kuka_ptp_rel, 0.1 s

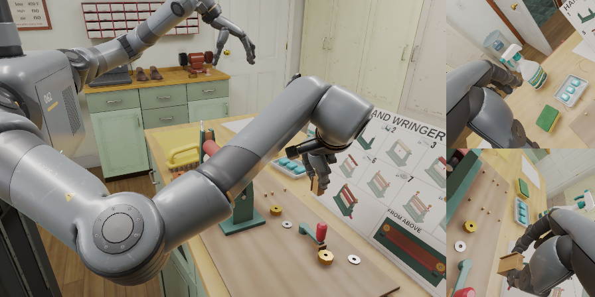R joints 50 47 -27 87 88 -77 -57, 665 -173 171, 26 4 -96, 7 100 6, 9, tips 17 29 123, 25 62 124, 6 45 64, -13 42 57. L joints 62 80 -30 118 77 -89 50, 569 252 367, 0 0 -100, -100 0 0, 96, tips 17 13 122, 29 -106 123, 6 -107 125, -18 -107 121. Torso joints 693. Base. Camera 365 -676 503, 16 89 -42, 98 -18 -2

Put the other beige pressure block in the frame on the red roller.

R: PTP_REL {A1 -1.05, A2 1.30, A3 0.89, A4 5.02, A5 0.04, A6 -0.32, A7 3.75}
R: GRIP(0.0)
